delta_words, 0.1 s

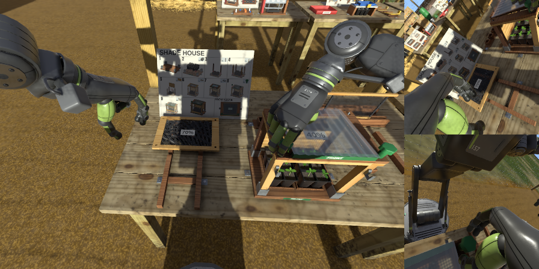R 197 337 276, 0 100 -2, -77 -2 -64, 42, tips 15 18 124, 24 75 126, 6 76 125, -10 40 66, -21 39 60. L -161 291 289, -3 100 2, -62 -1 -79, 44, tips 16 -17 124, 24 -76 125, 6 -76 125, -10 -40 66, -21 -39 60. Base. Head 2 48. Camera 609, 0 74 67, 100 0 0

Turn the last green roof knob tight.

R right 0 ccw 15 close 1t500500500i500500500m500500500r500500500l501501500 L left 1 tipaway 0t500500500i500500500m500500500r500500500l500500500 B500500500
